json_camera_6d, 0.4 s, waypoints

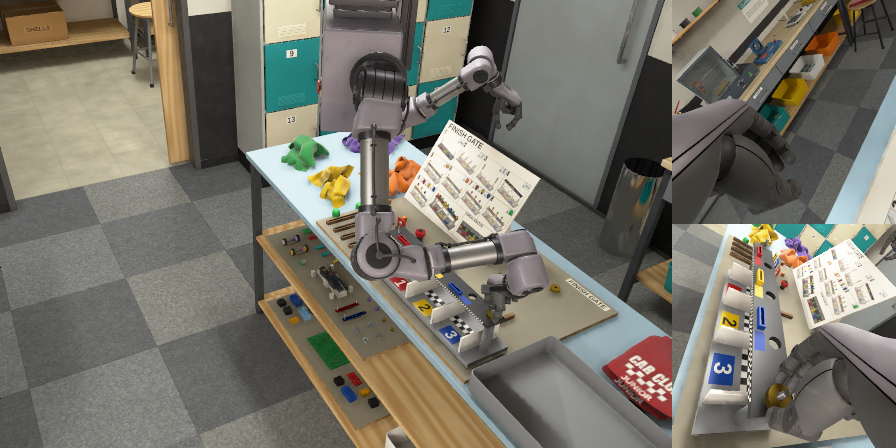R 373 210 1560, -5 83 56, -3 -56 83, 23, tips 14 28 124, 22 66 125, 5 65 125, -11 40 65, -27 38 59. L 522 -307 2036, -4 82 57, -100 -4 -2, 17, tips 15 -31 124, 22 -62 126, 5 -63 125, -11 -40 66, -27 -38 59. Base. Camera 1203, 4 -82 -57
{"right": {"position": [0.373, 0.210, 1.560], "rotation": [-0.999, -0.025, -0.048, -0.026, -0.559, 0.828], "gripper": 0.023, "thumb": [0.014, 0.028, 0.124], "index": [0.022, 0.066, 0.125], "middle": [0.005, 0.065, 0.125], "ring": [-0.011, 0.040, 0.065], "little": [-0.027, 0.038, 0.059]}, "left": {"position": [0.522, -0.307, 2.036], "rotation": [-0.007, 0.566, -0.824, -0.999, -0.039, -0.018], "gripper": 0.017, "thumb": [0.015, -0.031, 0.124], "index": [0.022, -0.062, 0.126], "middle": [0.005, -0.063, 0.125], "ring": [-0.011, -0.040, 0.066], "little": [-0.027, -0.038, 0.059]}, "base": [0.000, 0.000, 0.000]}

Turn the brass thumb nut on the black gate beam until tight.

{"right": {"position": [0.372, 0.209, 1.560], "rotation": [-0.664, -0.444, 0.601, 0.746, -0.344, 0.570], "gripper": 0.007, "thumb": [0.018, 0.050, 0.117], "index": [0.021, 0.053, 0.122], "middle": [0.005, 0.055, 0.121], "ring": [-0.011, 0.041, 0.061], "little": [-0.027, 0.038, 0.055]}, "left": {"position": [0.522, -0.306, 2.036], "rotation": [-0.010, 0.566, -0.824, -0.999, -0.043, -0.017], "gripper": 0.017, "thumb": [0.015, -0.031, 0.124], "index": [0.022, -0.063, 0.126], "middle": [0.005, -0.063, 0.126], "ring": [-0.011, -0.040, 0.066], "little": [-0.027, -0.038, 0.059]}, "base": [0.000, 0.000, 0.000]}
